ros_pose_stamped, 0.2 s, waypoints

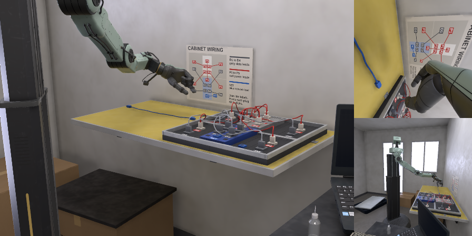R 543 566 142, 51 -64 -57, 78 63 0, 19, tips 20 30 149, 20 82 150, 8 52 89, -13 48 80. Base. Camera 161 -1481 531, 15 96 -24, 99 -16 -2
pose: {position: {x: 0.5426, y: 0.5658, z: 0.1417}, orientation: {x: 0.384, y: 0.799, z: -0.200, w: 0.417}}
gripper: {position: 0.0186}
thumb: {thumb_x: 0.0199, thumb_y: 0.0296, thumb_z: 0.1485}
index: {index_x: 0.0199, index_y: 0.0824, index_z: 0.1498}
middle: {middle_x: 0.0083, middle_y: 0.0523, middle_z: 0.0895}
ring: {ring_x: -0.0135, ring_y: 0.0482, ring_z: 0.0796}
base: {forward: 0.0000, left: 0.0000, turn_left: 0.000}

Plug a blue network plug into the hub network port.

pose: {position: {x: 0.5427, y: 0.5660, z: 0.1255}, orientation: {x: 0.384, y: 0.800, z: -0.200, w: 0.417}}
gripper: {position: 0.0185}
thumb: {thumb_x: 0.0197, thumb_y: 0.0294, thumb_z: 0.1486}
index: {index_x: 0.0196, index_y: 0.0821, index_z: 0.1498}
middle: {middle_x: 0.0082, middle_y: 0.0525, middle_z: 0.0891}
ring: {ring_x: -0.0136, ring_y: 0.0482, ring_z: 0.0799}
base: {forward: -0.0003, left: 0.0000, turn_left: 0.000}
